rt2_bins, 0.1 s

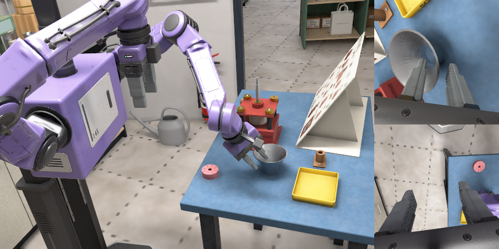R 340 -152 368, 0 0 -100, 0 100 0, 66. L 572 39 60, 41 31 -86, -68 -52 -51, 32. Base. Camera 634 -855 710, -24 83 -50, 97 22 -11

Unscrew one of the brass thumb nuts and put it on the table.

0 128 128 128 128 128 128 77 124 126 136 128 128 128 157 128 128 128
